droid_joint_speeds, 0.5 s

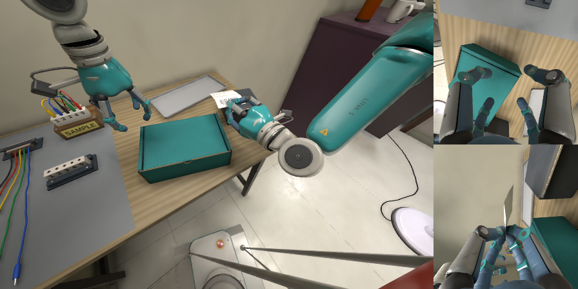R joints 55 35 -120 102 -47 -89 -1, 437 -154 150, 96 26 -9, -25 69 -68, 0, tips 0 -7 122, 6 0 123, 0 7 123, -6 0 123. L joints 90 27 -112 83 99 -52 -41, 463 101 159, 0 1 -100, 35 94 1, 70, tips 0 46 123, 37 0 124, 0 -38 123, -37 0 123. Torso joints 612. Base. Head -17 53. Camera 147 -21 397, 57 -18 -80, -30 -95 0

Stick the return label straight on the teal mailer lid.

[-0.11, -0.53, 0.13, -0.10, 0.15, -0.23, -0.35, 1.00, 0.000, -0.009, 0.006, 0.011, 0.000, 0.009, 0.000, 0.011, 0.009, -0.011, 0.000, 0.010, 0.00, 0.00, 0.00, 0.00, 0.00, 0.00, 0.00, 0.66, 0.000, -0.022, -0.004, -0.023, 0.000, -0.006, 0.000, 0.023, -0.006, 0.022, 0.000, -0.006, 0.000, 0.000, 0.000, 0.000, 0.00, 0.00]
